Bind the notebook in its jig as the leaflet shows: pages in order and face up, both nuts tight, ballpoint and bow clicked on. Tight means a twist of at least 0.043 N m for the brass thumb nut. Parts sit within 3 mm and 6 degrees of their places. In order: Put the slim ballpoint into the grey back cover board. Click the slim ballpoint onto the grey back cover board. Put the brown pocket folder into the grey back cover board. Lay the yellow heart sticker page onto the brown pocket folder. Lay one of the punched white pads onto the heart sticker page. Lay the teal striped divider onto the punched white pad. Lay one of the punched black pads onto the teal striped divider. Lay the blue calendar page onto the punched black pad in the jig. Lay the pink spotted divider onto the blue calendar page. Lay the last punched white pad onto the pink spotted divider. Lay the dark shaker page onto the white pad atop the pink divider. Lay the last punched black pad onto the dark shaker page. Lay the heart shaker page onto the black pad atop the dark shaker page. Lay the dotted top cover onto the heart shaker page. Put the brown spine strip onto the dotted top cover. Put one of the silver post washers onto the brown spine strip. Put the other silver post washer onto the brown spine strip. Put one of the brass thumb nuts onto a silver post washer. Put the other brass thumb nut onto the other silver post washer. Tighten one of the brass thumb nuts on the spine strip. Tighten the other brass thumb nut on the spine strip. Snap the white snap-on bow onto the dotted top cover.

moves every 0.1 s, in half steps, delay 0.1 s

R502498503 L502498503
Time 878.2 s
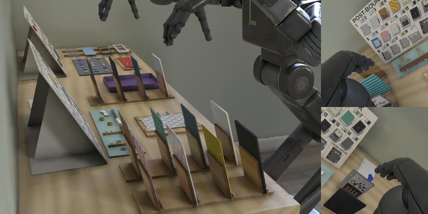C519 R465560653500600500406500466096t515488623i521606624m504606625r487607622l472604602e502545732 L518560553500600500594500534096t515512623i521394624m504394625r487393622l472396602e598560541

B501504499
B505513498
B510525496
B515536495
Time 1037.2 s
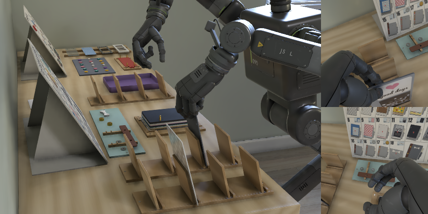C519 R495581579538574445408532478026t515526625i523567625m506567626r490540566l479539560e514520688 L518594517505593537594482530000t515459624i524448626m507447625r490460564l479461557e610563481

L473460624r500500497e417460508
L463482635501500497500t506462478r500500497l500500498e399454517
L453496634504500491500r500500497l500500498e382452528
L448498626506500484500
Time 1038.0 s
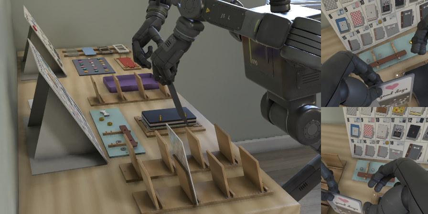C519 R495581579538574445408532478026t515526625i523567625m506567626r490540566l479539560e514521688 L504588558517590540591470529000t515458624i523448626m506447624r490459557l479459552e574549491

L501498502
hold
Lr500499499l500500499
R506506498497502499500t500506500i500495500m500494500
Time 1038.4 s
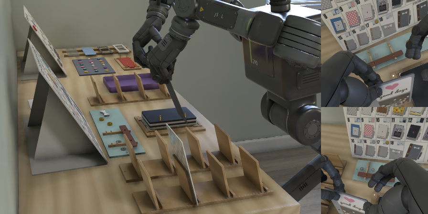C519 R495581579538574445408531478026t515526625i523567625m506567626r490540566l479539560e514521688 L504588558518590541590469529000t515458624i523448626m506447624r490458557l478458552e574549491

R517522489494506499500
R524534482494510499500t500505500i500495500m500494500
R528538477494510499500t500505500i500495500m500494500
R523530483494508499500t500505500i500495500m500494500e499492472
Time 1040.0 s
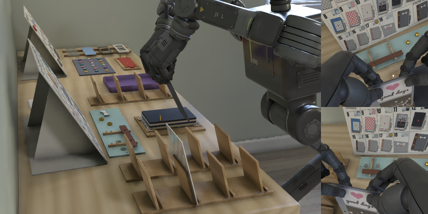C519 R500589574535571439407532483000t515542624i524553625m506552625r490540561l479540556e514518681 L503588558518590541591469529001t515461625i522446626m506445625r490457556l478458551e574549491

Lt500505500i500493500m500494500r500501501l500501501
Rr500501497l500501498 Lt500511500i501488500m500489501r500503503
Lt500515500i501485500m500485501r500502506l501502505
Ll501501504
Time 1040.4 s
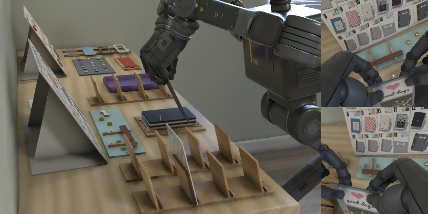C519 R500589574535571439407532483000t515542624i522553625m506552625r490541558l479540553e514518681 L503588558518590541590469529017t515469624i523437625m506436625r490460558l478459552e574549491

Rr499501499l500501498 Lm500495500r500500503
Lr500500502l501501503
R499500503499500498500 Lr500500502
R491508515502500489500r500502499 Lr500500502l501501502
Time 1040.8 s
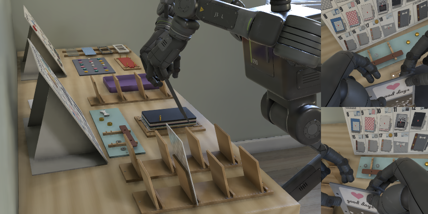C519 R500589574535571439407532483000t515542624i522553625m506552625r490542556l478541551e514518681 L503588558518590541590469529034t515477624i524429625m506429625r490460563l479461557e574549491

R482518531508500476500 Lr500500502l500500502
R470526543513498461500 Lr500500502
R464530544515496450500
R461532544518492443500
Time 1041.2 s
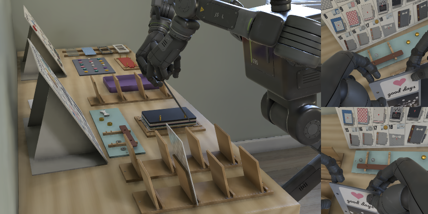C519 R496593580548567443414549485000t515542624i522553625m506552625r490543556l478542551e507530688 L504588558518590541591469529034t515478624i524428625m506428625r490460566l479461559e574549491

R463530543519490440500
R468532542521492439500
R472536542523494440500
R478544543527498442500e473554453
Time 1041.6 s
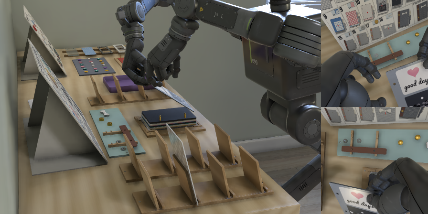C519 R490599589574549454441581491000t515542624i522553625m506552625r490543556l478542551e500546686 L503588558518590541590469529034t515478624i524428625m506429625r490460566l479461559e574549491

R481552548532500442500e478550450
R485560550534502445500
R488564548533504448500
R494564535524504463500
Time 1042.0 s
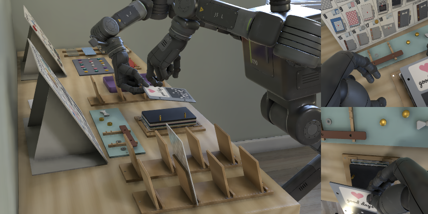C519 R487609598588526461476597510000t515542624i522553625m506552625r490543556l478542551e496556677 L503588558518590541590469529034t515478624i524428625m506429625r490460566l479461559e574549491

R497556521515502479500
R501534509
R502514503
hold
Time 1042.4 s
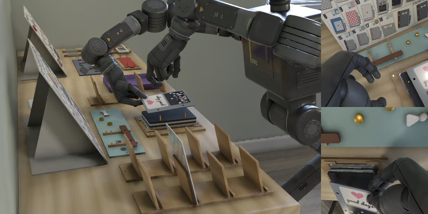C519 R486618602591517462490598519000t515542624i522553625m506552625r490543556l478542551e495562674 L503588558518590541590469529034t515478624i524428625m506429625r490460566l479461559e574549491

hold
hold
R505496492500500504500
R507492486501500509500
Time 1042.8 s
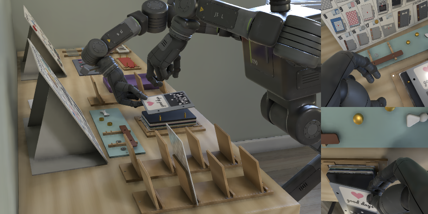C519 R486618601591518462489598519000t515542624i522553625m506552625r490543556l478542551e495562674 L503588558518590541590469529034t515478624i524428625m506429625r490460566l479461559e574549491

R510492482499500510500
R507492486501500509500
R505496490500500507500
hold
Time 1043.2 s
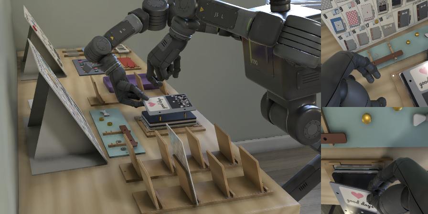C519 R487617598589523462483597519000t515542624i522553625m506552625r490543556l478542551e495560673 L504588558518590541590469529034t515478624i524428625m506429625r490460566l479461559e574549491

R502498499
hold
hold
R503504501
R503512501
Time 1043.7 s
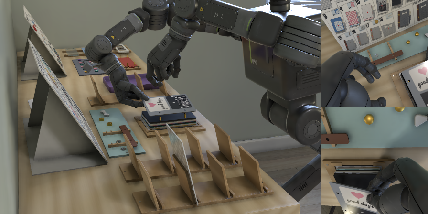C519 R487617597589524462482597519000t515542624i522553625m506552625r490543556l478542551e495560673 L503588558518590541590469529034t515478624i524428625m506429625r490460566l479461559e574549491

R503516501
R501514502
R501508502
hold
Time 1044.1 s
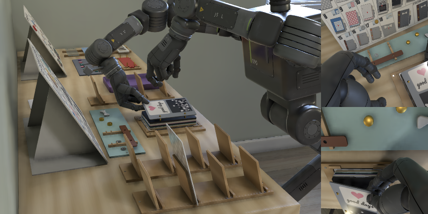C519 R487620597589524462483597519000t515542624i522553625m506552625r490543556l478542551e495561673 L503588558518590541590469529034t515478624i524428625m506429625r490460566l479461559e574549491

hold
hold
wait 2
R501494502t502521491i498489495m499489494 L503494479t500496501i500504500m500504500
R501492502t500502500i500499500m500499500 L503490453499500503500t501492499i500505499m500504499r500500499
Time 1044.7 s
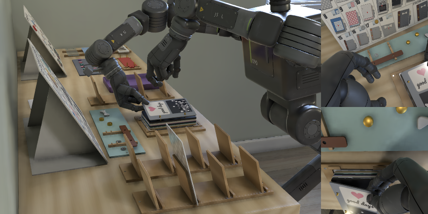C519 R487620598589524462482597519000t515541624i522553625m505552625r490543556l478542551e495561673 L503588557518590541591469529033t515477624i524429625m506429625r490460566l479461559e574549491

R501490502t500499500i500501500m501501500e501490494 L506486416499500506500t500499500i500502500m500502500r500500501
R503490501t500499500i500501500m501502500 L508482390499500506500t501496499i500502499m500502499r500499500
R503490501t500499499i500502499m500502499 L509480373499500506500t501484496i499508499m500508498r500499498l500499498
R499494503t500498499i500502499m500502499 L509482366499500506500t500498500i500501500m500501500r500500499l500499500e563522479
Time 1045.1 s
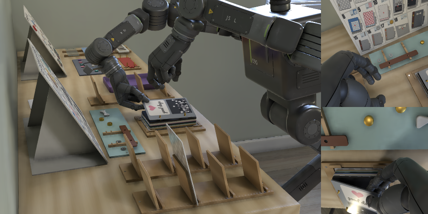C519 R487619597589524462482597519002t515538624i522555625m505554625r490543556l478542551e495560672 L504585538515590540591472529019t516468623i523435624m506435624r490459565l479461559e586554485

R485496510t500492500i500508500m500509500r500499502l500499501 L509486366497500507500t501490498i499505499m500505499r500500498l500500499e560516483
R471492514t500488500i501511500m500512500r500498506l500498505 L508490364497500507500t499510502i501496501m500496501r500501501l500500501
R469466510499500503500m501510500r500499504l500499504 L508494367497500507500m500497501
R477438505497498507500t500495500i501505500r500497504l501498504 L508502364496500505500t499509502r500500502
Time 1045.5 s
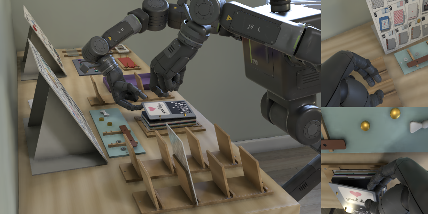C519 R483617599589524462482596519023t515528624i523566625m506566625r490542560l478540555e495560671 L505583511511591539593476529021t515470623i524434625m506434625r490460565l478461559e596557482

R495420492489496524500r500498504l501499504 L510506363496500505500
R513422480483496540500l501500504 L509512366497500507500
R528430470477494550500e524424549 L510514370497500507500e510508496
R532436468475494554500r500500502 L509514380497500507500e502502499
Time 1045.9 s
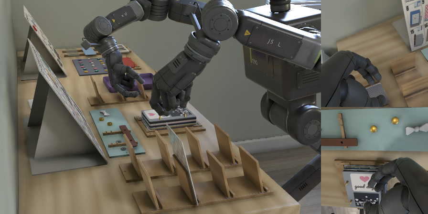C519 R484603595583540461461592509026t515527624i524567625m507567625r490540564l479539559e498548678 L507586484508592538593480529026t515474624i524433625m506433625r490460566l478461559e600561481

R532438465474494557500l500500501 L505510404
R531440466473494555500r500501501 L504508436498500504500
R532440465473494555500r500501501 L501502468
R532442468473494555500e535440525
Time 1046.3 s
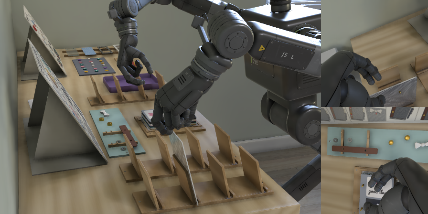C519 R489593588566561456430571493026t515527624i524567625m507567625r490540566l479539560e503536686 L507588469506592538594482529026t515474624i524433625m506433625r490460566l478461559e599561481

R534442469474494557500
R533444470475494554500 L502498503
R529454474480496543500
R521466482484496531500
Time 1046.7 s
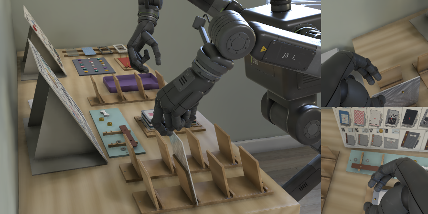C519 R494583581544573447410540480026t515527624i524567625m507567625r490540566l479539560e511525689 L508588469505593537594483529026t515474624i524433625m506433625r490460566l478461559e599561481

R513482491490498518500
hold
hold
hold
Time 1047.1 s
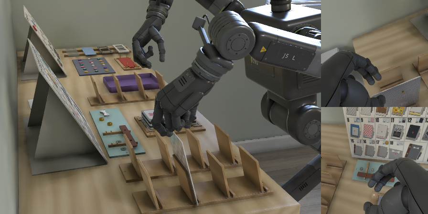C519 R495581579538574444408531478026t515527624i524567625m507567625r490540566l479539560e513522689 L507588469506593537594483529026t515474624i524433625m506433625r490460566l478461559e599561481

hold
hold
L502494503
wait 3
L503510508t500496500i500503500m500502500
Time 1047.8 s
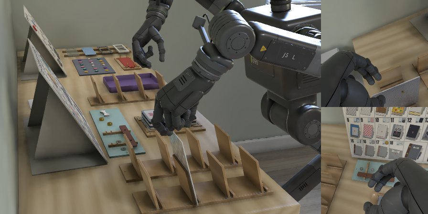C519 R495581579538574444408532478026t515527624i524567625m507567625r490540566l479539560e513522689 L508588469506593537594483529026t515474624i524433625m506433625r490460566l478461559e599561481

L503522512t500494500i500505500m500504500
L505532516i500505500m500505500
L502534518t500495500i500505500m500505500
L504534517t500496500i500505500m500505500
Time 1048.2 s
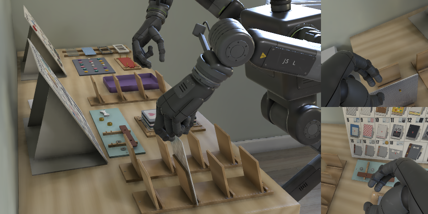C519 R495581579538574444408532478026t515527624i524567625m507567625r490540566l479539560e513522689 L508593471506593537594483529014t515468624i524439625m506438625r490460566l478461559e601563481

L502528515t500496500i500505500m500505500
L502514511t500495500i500505500m500505500
Lt500495500i500506500m500505500
L502498503t500495500i499506500m500505500
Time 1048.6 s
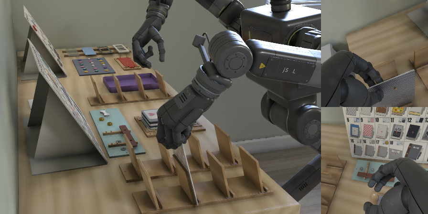C519 R495581579538574444408532478026t515527624i524567625m507567625r490540566l479539560e513522689 L508598473506593537594482529002t515462625i524445626m506445625r490460566l478461559e603564481

Lt500495500m500505500
Lt502486495i498507497m499505497r500500499l501500499
L502494503t504472486i497513493m499511493r500500497l501500498
L504474507t506462477i495519490m498516489l501500497
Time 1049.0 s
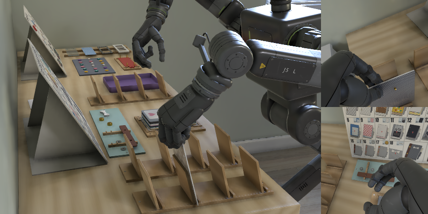C519 R495581579538574444408532478026t515527624i524567625m507567625r490540566l479539560e513522689 L508598473506593537594482529000t515459624i524448625m506447625r490460565l479461558e603564481

L506450517t505464478i495518490r500500497
L513436554t505464479i494519491m497518489r500500497l500500498
L517440594i495520490r500500497l500500498
L500458623r500500497l500499498e504488500
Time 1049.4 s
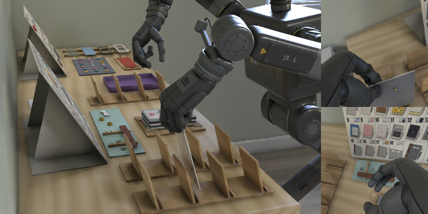C519 R495581579538574444408532478026t515527624i524567625m507567625r490540566l479539560e513522689 L510588482505593537594483530000t515458624i524448625m507447625r490460561l479460555e605563481

L478480637e481484500
L463494642r500499497l500499498e460480504
L460498642e448480507
L460498642e438476511
